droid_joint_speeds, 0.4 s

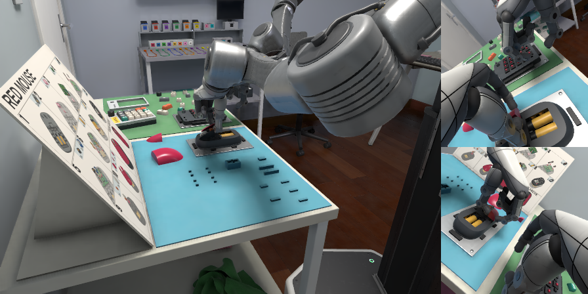R joints 37 65 -90 122 -15 -39 88, 475 -174 59, 11 13 -99, 85 50 16, 20, tips 16 26 122, 17 76 123, 7 47 80, -11 43 71. L joints 44 30 -76 105 36 -45 23, 523 -61 40, -1 -7 -100, -43 90 -6, 4, tips 17 -36 122, 19 -65 124, 7 -47 74, -11 -44 65. Torso joints 847. Base. Camera 494 720 363, 1 -90 -44, -100 -1 0

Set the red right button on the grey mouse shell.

[0.00, 0.00, 0.00, 0.00, 0.00, 0.00, 0.00, 0.81, 0.000, 0.000, 0.000, 0.000, 0.000, 0.000, 0.000, 0.000, 0.000, 0.000, 0.000, 0.000, 0.00, 0.02, -0.02, -0.01, 0.03, 0.03, -0.04, 1.00, 0.000, 0.000, 0.000, 0.000, 0.000, 0.000, 0.000, 0.000, 0.000, 0.000, 0.000, 0.000, 0.000, 0.000, 0.000, 0.000]
